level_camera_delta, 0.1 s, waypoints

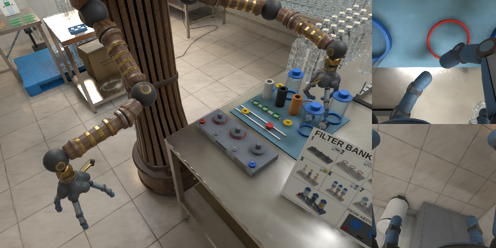R -505 931 532, 0 100 0, 27 0 -96, 195, tips 0 -110 179, 109 0 179, 0 109 179, -109 0 179. L 630 870 1037, -1 100 0, -99 -1 17, 24, tips 0 25 163, 146 0 158, 0 -19 163, -146 0 157. Base. Camera 924, -6 69 72, 100 8 0

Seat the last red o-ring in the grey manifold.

R499501500500500500500m500500500 L500521500500501500493t500492500i500500500m500500500r500500501 B500500500
